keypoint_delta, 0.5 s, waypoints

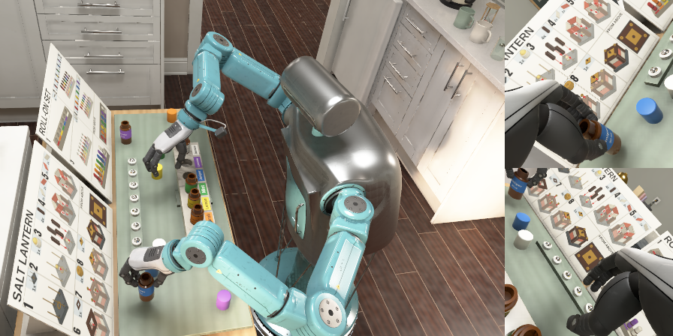R -116 862 887, -6 100 -4, -84 -7 -54, 50, tips 15 14 124, 21 79 125, 4 79 125. L -115 890 558, -7 100 1, 99 7 -13, 27, tips 15 -25 124, 21 -66 126, 4 -67 125. Base. Camera 996, 9 68 73, 99 -13 0

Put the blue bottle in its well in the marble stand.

R429501600501501500501501500t500500500i500500500m500500500 L513436598485499502514501498t502484495i499512497m500505499 B500500500
